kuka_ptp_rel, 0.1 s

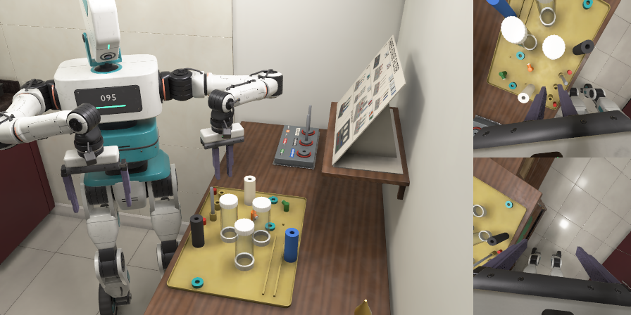R joints 95 7 -74 69 -91 107 -117, 508 -15 252, 0 0 -100, 0 -100 0, 128. L joints 86 82 -74 129 97 -99 58, 326 342 185, 0 0 -100, 18 -98 0, 30. Torso joints 387. Base. Camera 1506 192 985, -84 14 -53, 17 99 -1

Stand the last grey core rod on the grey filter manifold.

R: PTP_REL {A1 0.01, A2 -0.01, A3 0.00, A4 0.04, A5 0.01, A6 0.01, A7 0.05}
L: PTP_REL {A1 -0.25, A2 -1.99, A3 -0.03, A4 0.42, A5 -0.30, A6 0.12, A7 2.51}
